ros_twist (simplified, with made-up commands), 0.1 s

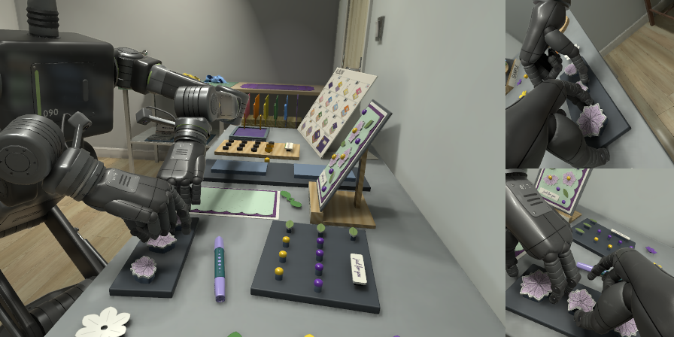R 570 -147 43, -1 39 -92, 84 50 21, 33, tips 14 16 125, 16 81 126, 6 45 62, -10 43 56, -22 42 50. L 524 -76 24, 3 -5 -100, -42 90 -6, 67, tips 15 -6 125, 24 -88 125, 7 -88 125, -10 -40 66, -22 -39 59. Base. Camera 956 -508 325, -50 80 -32, 84 54 3

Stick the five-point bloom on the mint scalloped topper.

right_twist: {linear: {x: -0.006, y: -0.002, z: 0.001}, angular: {x: 0.00, y: 0.00, z: 0.00}}
right_gripper: {position: 0.028}
right_thumb: {thumb_x: 0.000, thumb_y: 0.058, thumb_z: -0.010}
right_index: {index_x: 0.000, index_y: -0.060, index_z: -0.010}
right_middle: {middle_x: 0.000, middle_y: 0.000, middle_z: 0.000}
right_ring: {ring_x: 0.000, ring_y: 0.000, ring_z: 0.000}
right_little: {little_x: 0.000, little_y: 0.000, little_z: 0.000}
left_twist: {linear: {x: 0.000, y: 0.000, z: 0.000}, angular: {x: 0.00, y: 0.00, z: 0.00}}
left_gripper: {position: 0.069}
left_thumb: {thumb_x: 0.000, thumb_y: 0.000, thumb_z: 0.000}
left_index: {index_x: 0.000, index_y: 0.000, index_z: 0.000}
left_middle: {middle_x: 0.000, middle_y: 0.000, middle_z: 0.000}
left_ring: {ring_x: 0.000, ring_y: 0.000, ring_z: 0.000}
left_little: {little_x: 0.000, little_y: 0.000, little_z: 0.000}
cmd_vel: {linear: {x: 0.000, y: 0.000}, angular: {z: 0.00}}
